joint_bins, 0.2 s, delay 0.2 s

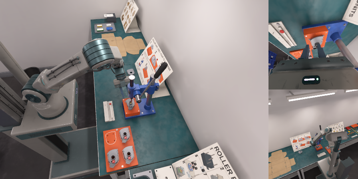R joints 18 53 50 119 99 -71 -3, 490 54 118, 13 -50 -86, 99 1 14, 27. Torso joints 599. Camera 397 -526 888, 16 62 -77, 98 -22 2

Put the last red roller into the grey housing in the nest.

180 137 137 157 80 183 149 54 128
